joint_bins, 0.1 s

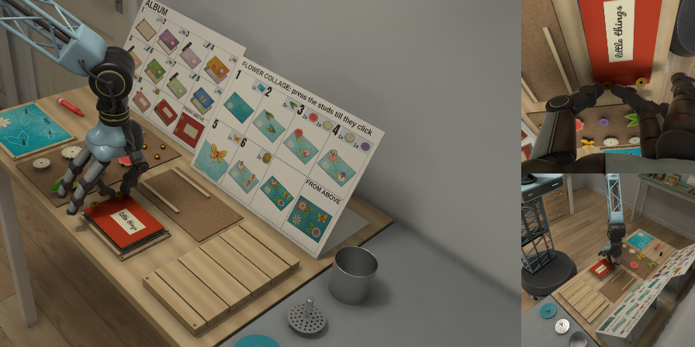R joints -38 77 -51 93 76 52 151, 753 44 873, -1 2 -100, -95 31 1, 10, tips 0 -19 175, 30 110 168, 0 14 177, -30 110 168. Torso joints 702. Base. Camera 110 -757 1666, 67 45 -59, 61 -79 10

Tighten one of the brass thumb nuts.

130 127 130 127 125 128 111 19 128 128 128 128 128 128 128 128 128 128 128 128 128 128 128 128
